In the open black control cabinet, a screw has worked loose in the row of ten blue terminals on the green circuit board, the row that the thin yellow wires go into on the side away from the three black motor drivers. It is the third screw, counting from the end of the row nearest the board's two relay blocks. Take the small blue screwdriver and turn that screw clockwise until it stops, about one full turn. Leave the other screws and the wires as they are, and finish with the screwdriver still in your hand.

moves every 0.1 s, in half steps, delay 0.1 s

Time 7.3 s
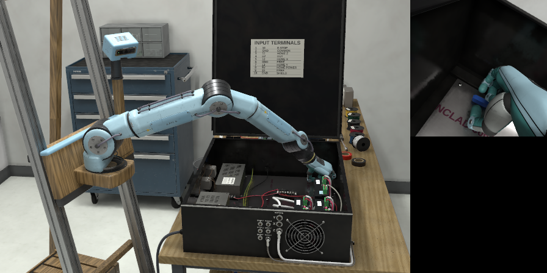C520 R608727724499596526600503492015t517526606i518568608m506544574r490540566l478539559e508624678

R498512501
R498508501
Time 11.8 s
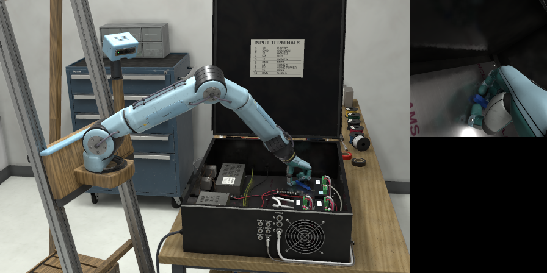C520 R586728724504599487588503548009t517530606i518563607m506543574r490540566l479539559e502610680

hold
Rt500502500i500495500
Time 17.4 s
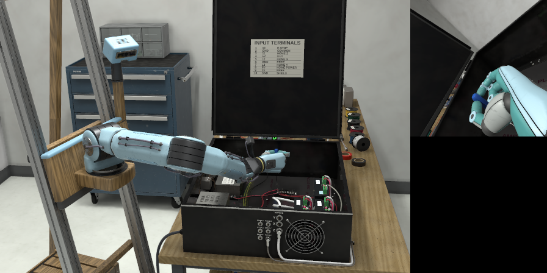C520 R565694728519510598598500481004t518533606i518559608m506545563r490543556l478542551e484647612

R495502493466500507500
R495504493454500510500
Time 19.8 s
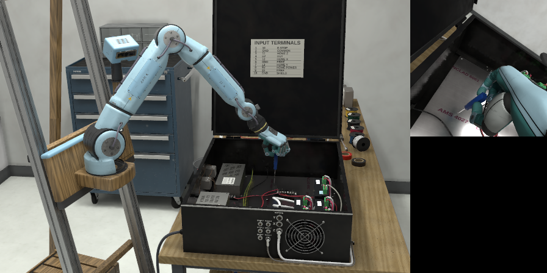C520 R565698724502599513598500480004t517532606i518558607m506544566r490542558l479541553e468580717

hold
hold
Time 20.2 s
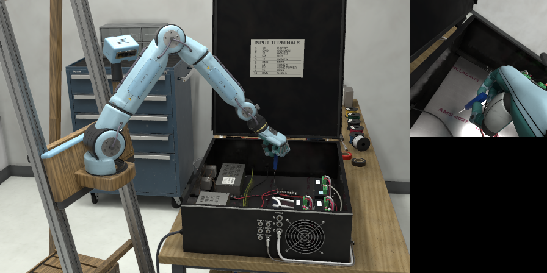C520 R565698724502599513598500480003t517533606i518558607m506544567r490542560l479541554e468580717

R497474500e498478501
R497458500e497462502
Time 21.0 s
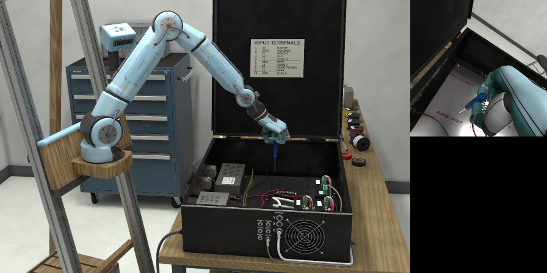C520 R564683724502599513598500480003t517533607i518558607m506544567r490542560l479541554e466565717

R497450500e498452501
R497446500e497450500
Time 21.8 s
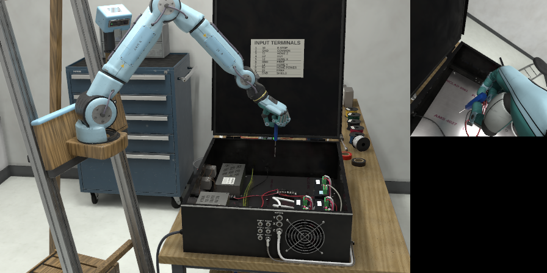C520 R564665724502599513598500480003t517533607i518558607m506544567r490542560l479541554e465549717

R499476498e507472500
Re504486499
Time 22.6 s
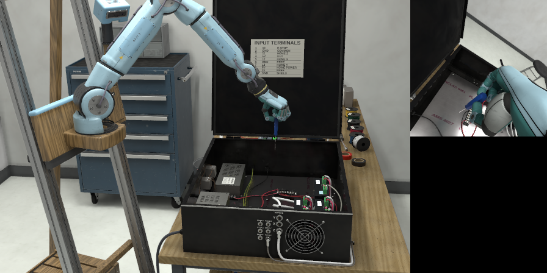C520 R564661721500599512599501487003t517533607i518558607m506544567r490542560l479541554e467543708

R464492406491454504500
R460492401489452505500e491486340
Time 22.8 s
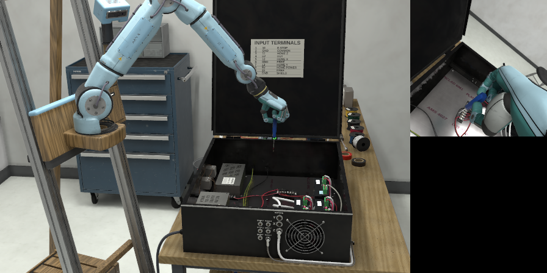C520 R561661714498600508600502500003t517533607i518558607m506544567r490542560l479541554e467541695

R457492396488452504500e481492347
R453494394490450502500e473498350
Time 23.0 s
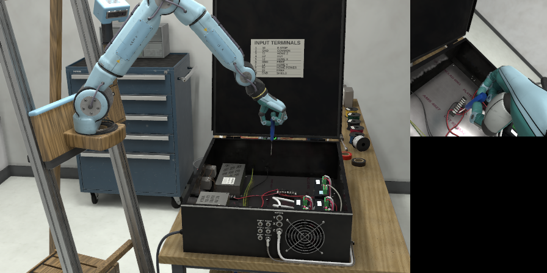C520 R557661705495600504599504514003t517533607i518558607m506544567r490542560l479541554e466540682

R448498387488450501500e468504349
R447502386488450501500t500501499m500500501
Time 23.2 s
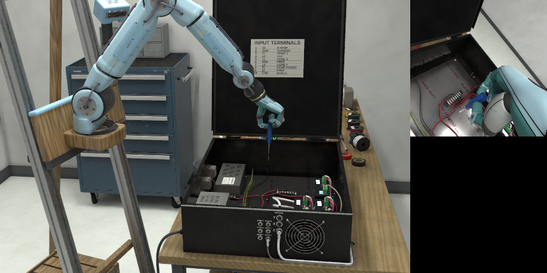C520 R553660695494600500596506528003t517533607i518558607m506544567r490542560l479541554e463540669

R444506385488450501500
R444510385488452501500
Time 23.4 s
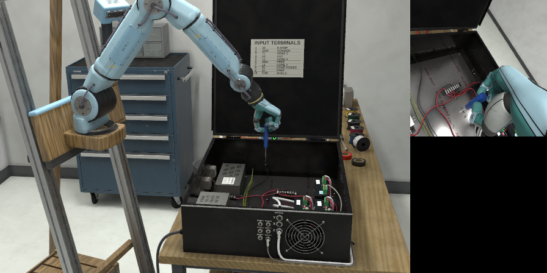C520 R549661686495600495591507542003t517533606i518558607m506544567r490542560l479541554e460541657

R444512385489454498500
R444516385489454498500
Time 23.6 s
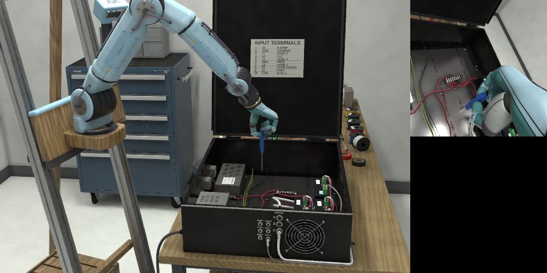C520 R544662676495599491584509554003t517533606i518558607m506544567r490542560l479541554e456543646

R444520385489456498500
R445526387489456498500l500500501
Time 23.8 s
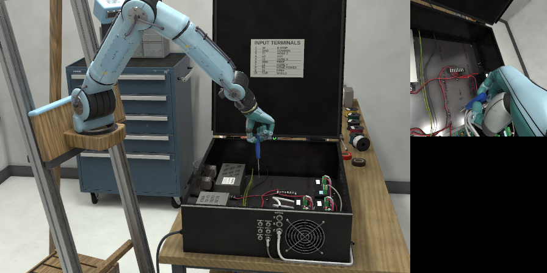C520 R540663665498599487576510565003t517533606i518558607m506544567r490542560l479541554e451546636

R447532389489458495500
R448538390489458495500
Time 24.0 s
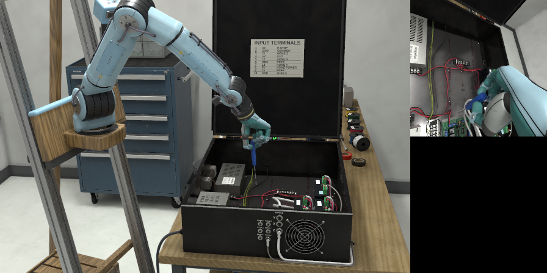C520 R536665658500599484569511571003t517533606i518558607m506544567r490542560l479541554e449548632

R452546397492462496500
R460556404492464496500
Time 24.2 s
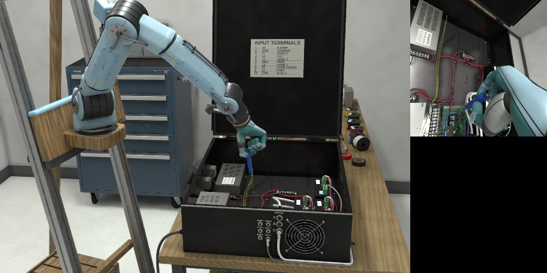C520 R531669646505598481557513581003t517533606i518558607m506544567r490542560l478541555e443555620

R471558420495474496500
R483552441496484498500
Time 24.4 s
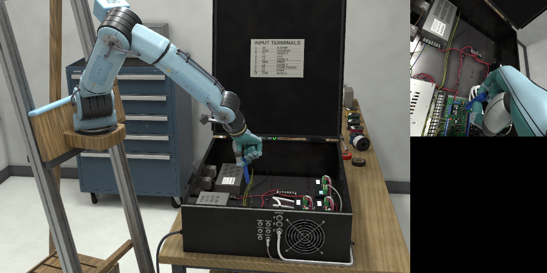C520 R528674638508598480549514586003t517533606i518558607m506544567r490542560l478541555e440560613

R493538466
hold
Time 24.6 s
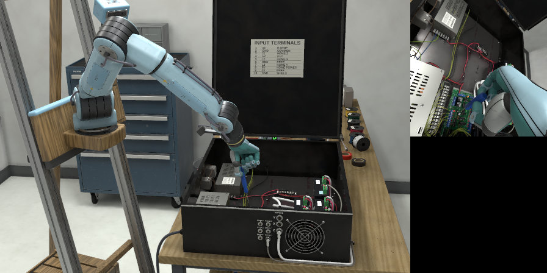C520 R527678633509597479546514588003t517533606i518558607m506544567r490542560l478541555e440562611

hold
hold
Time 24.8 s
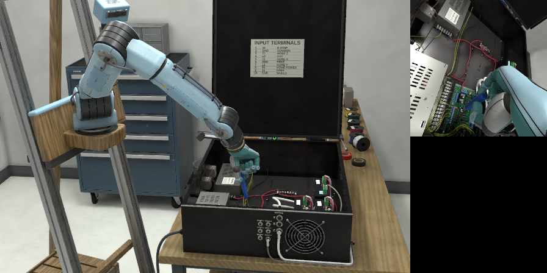C520 R527681631510597479545515588003t517533606i518558607m506544567r490542560l478541555e440565609

hold
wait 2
R501496504
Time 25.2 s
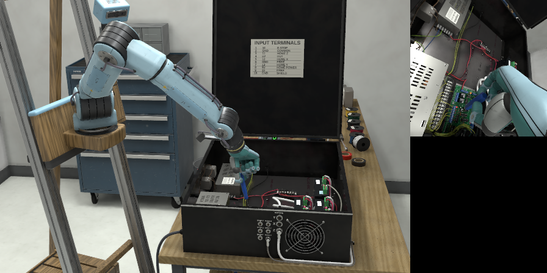C520 R527681631509597479545515588003t517533606i518558607m506544567r490542560l478541555e440565609

hold
hold
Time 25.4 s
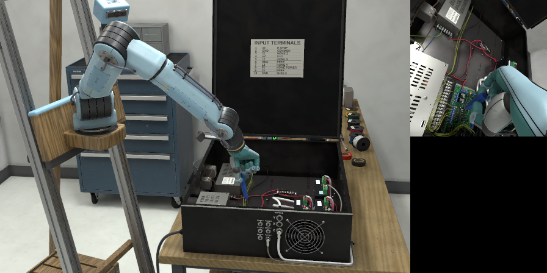C520 R527681631509597479545515588003t517533606i518558607m506544567r490542560l478541555e440565610

R500498503
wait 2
R500508503500498500500
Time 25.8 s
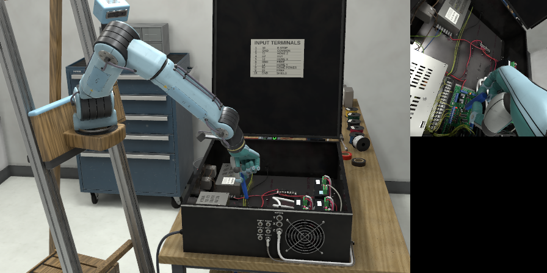C520 R527681632509597479545515588003t517533606i518558607m506544567r490542560l478541555e440565610

R501518504
R502528503500496500500
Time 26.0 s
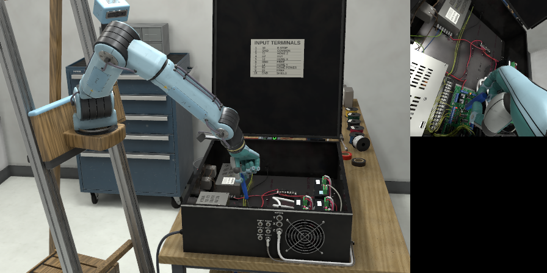C520 R527682632509597479544515588003t517533606i518558607m506544567r490542560l478541555e441566609

R502530503
R502532503500496500500
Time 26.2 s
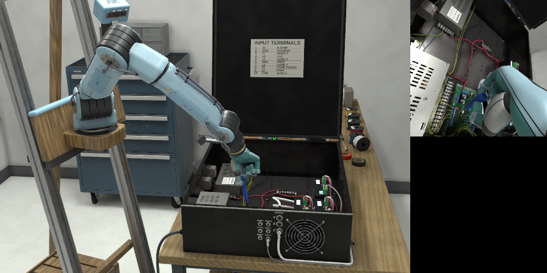C520 R528685632510597479543515589003t517533606i518558607m506544567r490542560l478541555e442568608

R503532505
R502526503
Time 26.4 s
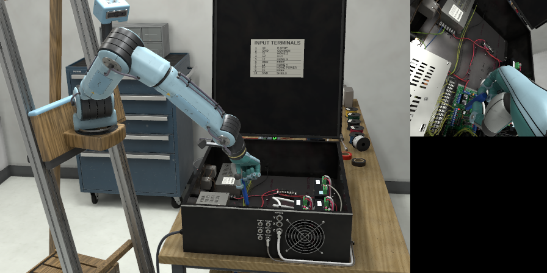C520 R528688632510597479543515589003t517533606i518558607m506544567r490542560l478541555e444570607

R501518504500498500500
R500508503
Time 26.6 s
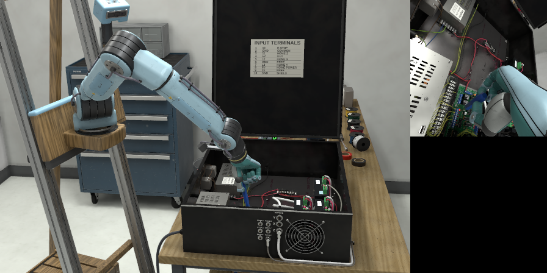C520 R528690632510597479542515589003t517533606i518558607m506544567r490542560l478541555e444571607

hold
hold
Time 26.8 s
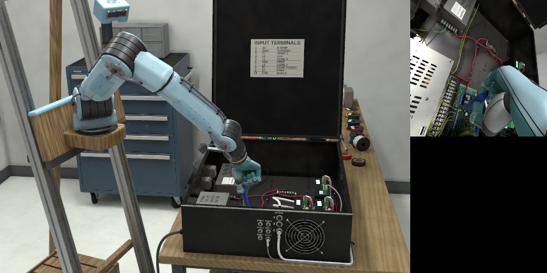C520 R528690632510597480542515590003t517533606i518558607m506544567r490542560l478541555e445572607

hold
R498500501
R497502500
R497504500498500501500
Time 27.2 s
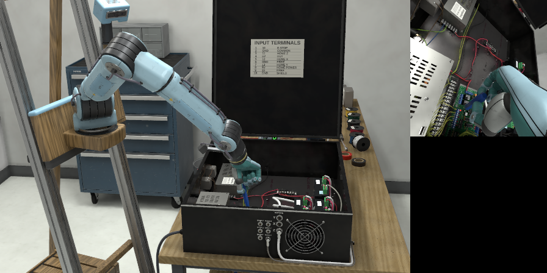C520 R528691632510597480542515590003t517533606i518558607m506544567r490542560l478541555e445572607

R500504500
hold
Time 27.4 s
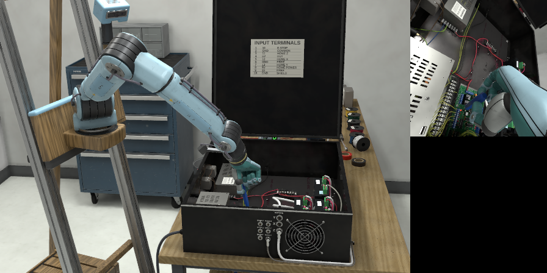C520 R528691632510597479542515590003t517533606i518558607m506544567r490542560l478541555e446572607

R501502502
R500502500
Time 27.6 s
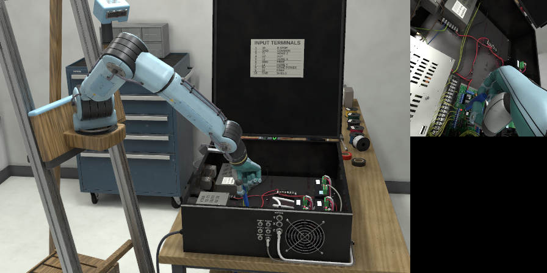C520 R528692632509597479542515590003t517533606i518558607m506544567r490542560l478541555e446572607

hold
R500500500
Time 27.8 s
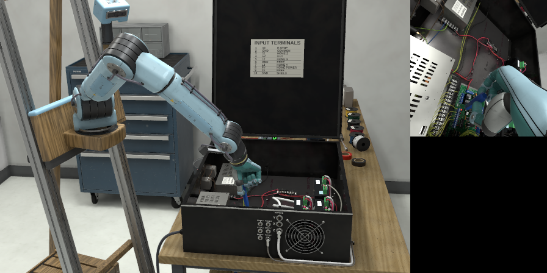C520 R528692632509597479542515590003t517533606i518558607m506544567r490542560l478541555e446573607

hold
R500500503
R501500502501500502500
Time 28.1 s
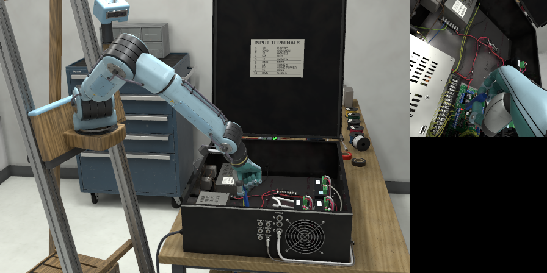C520 R529692632509597479542515590003t517533606i518558607m506544567r490542560l478541555e446573607

R503498498505500504500
R506494491509500506500
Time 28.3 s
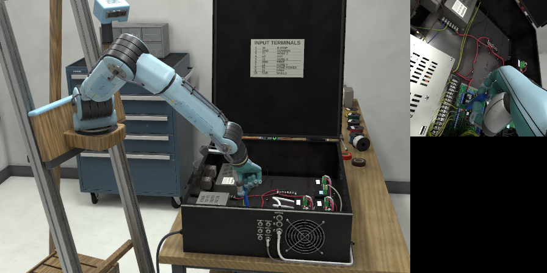C520 R529692632508598480541515590003t517533606i518558607m506544567r490542560l478541555e446573606

R510492483514500510500
R515490480519500513500
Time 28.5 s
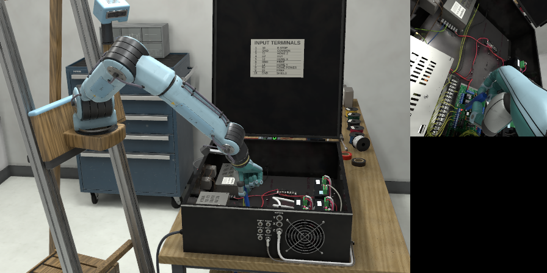C520 R529692631506598483541513590003t517533606i518558607m506544567r490542560l478541555e446576605

R519490475524500517500e515546482
R521492473527500521500e523554484
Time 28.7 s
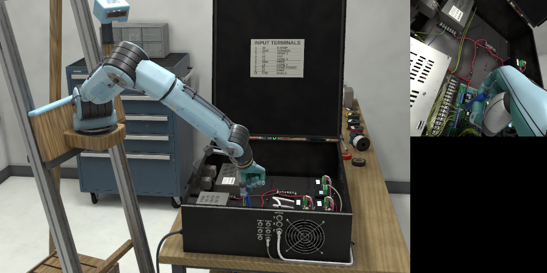C520 R531691629501599490541508591003t517533606i518558607m506544567r490542560l478541555e447580603

R521494471527500521500
R522494472525500519500
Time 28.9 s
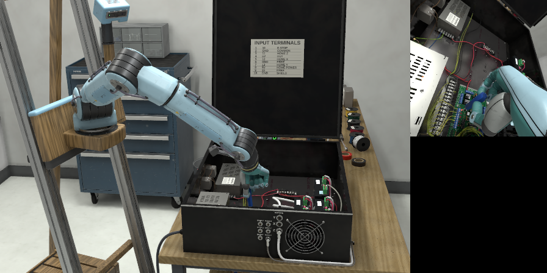C520 R533691626495600498540504591003t517533606i518558607m506544567r490542560l478541555e449584602

R517496476521500517500
R513496481516500513500
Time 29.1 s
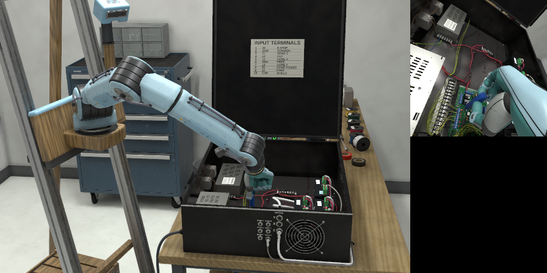C520 R534690624490599505540499592003t517533606i518558607m506544567r490542560l478541555e451589601

R508498490510500508500
hold
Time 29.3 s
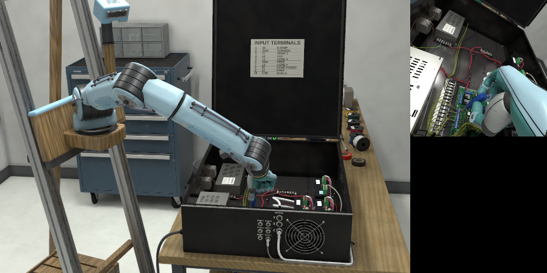C520 R535690623487599509540497591003t517533606i518558607m506544567r490542560l478541555e453592600

hold
hold
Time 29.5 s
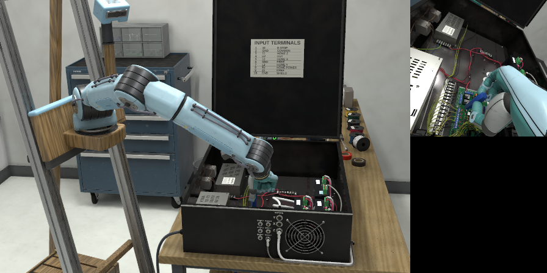C520 R535691623486599510540496591003t517533606i518558607m506544567r490542560l478541555e453593600

R498498501498516501500
R498498501498532501500
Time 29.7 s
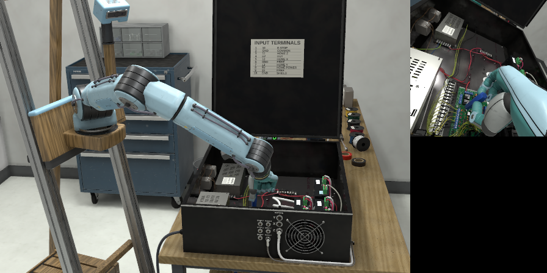C520 R535691623487599510542496591003t517533606i518558607m506544567r490542560l478541555e453593600

R497498500500558500500
R498498501500578500500
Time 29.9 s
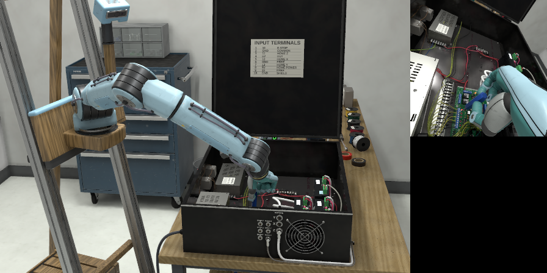C520 R535691623488599512554497584003t517533606i518558607m506544567r490542560l478541555e450590600

R496498498499594498500
R497498500499602498500
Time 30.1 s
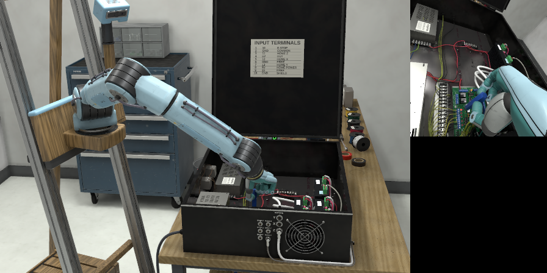C520 R536691623491599515575497567003t517533606i518558607m506544567r490542560l478541555e445585600

R496498498499606498500
R496498498499608498500
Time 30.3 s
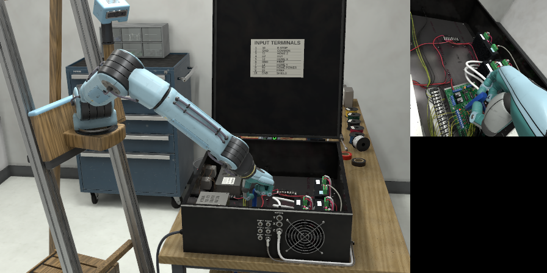C520 R536691623496599516591497540003t517533606i518558607m506544567r490542560l478541555e442579601

R494498499499608498500t500502499i501496498m500500499r500500499l500500499
R493498500499608498500t500503499i501495498l500500498
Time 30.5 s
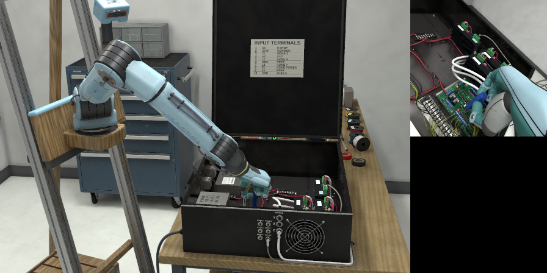C520 R536691623502599517599497510003t517533606i518558607m506544567r490542560l478541555e441573604

R493498500499608498500m500501498r500500498
R493498500498608501500e552456561
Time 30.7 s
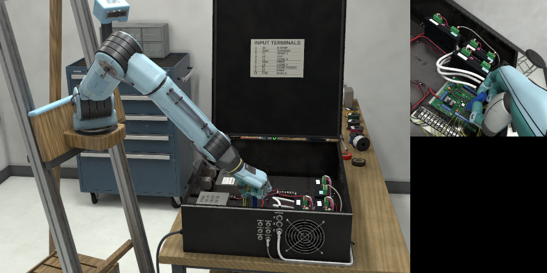C520 R536691622507598516597496478003t517533606i519558608m506544566r490542559l478541553e443569608

R494498502498606501500r500501499
R494500502498606501500
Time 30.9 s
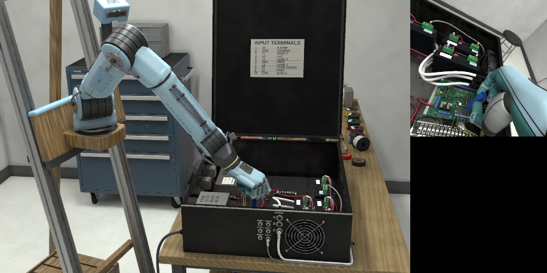C520 R535691622512598513585497448003t517533606i519558608m506545565r490542558l478541553e448565613

R495500503498606501500
R496500505498608501500e583498566
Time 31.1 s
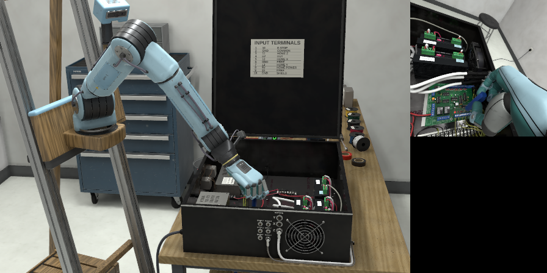C520 R535691622514598510571497430003t517533606i519558608m506545565r490542558l478541553e451565616

R496498508498608501500
R496498508497608502500
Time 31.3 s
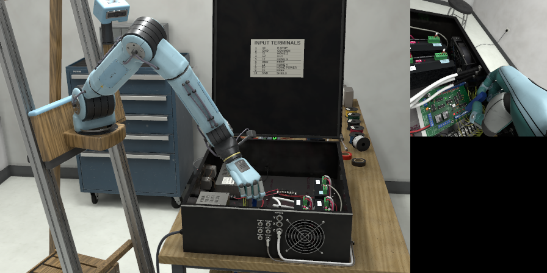C520 R535691621517598504538497408003t517533606i518558608m506545565r490543558l478541553e461564624

R497500509498608501500e574532546
R500500510498608501500e568542535
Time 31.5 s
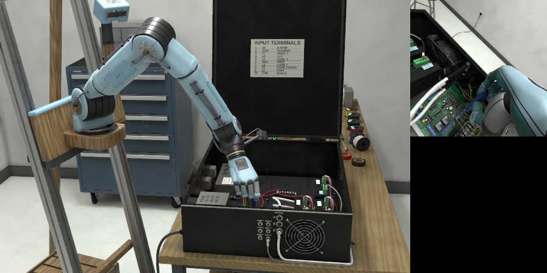C520 R534690621517598497507496400003t517533606i518558608m506545565r490543558l478541553e467566628

R500500510501608502500e563552524
R502500510501608502500e558554520
